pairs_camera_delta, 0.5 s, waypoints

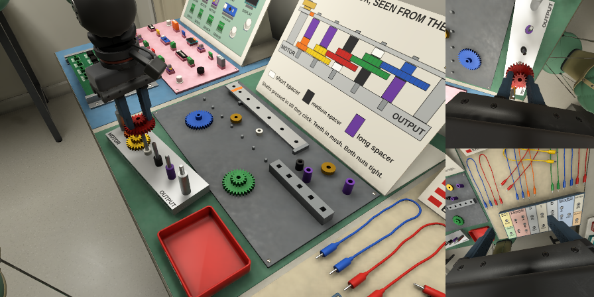R 235 79 194, 4 72 70, 51 59 -63, 110. L -162 -59 605, 4 71 70, -76 48 -44, 28. Camera 485, -4 -72 -70

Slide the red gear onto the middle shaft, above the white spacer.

L: position x=+0 y=+10 z=+10 rotation rx=+0.0 ry=+1.2 rz=+1.1 grip=-28
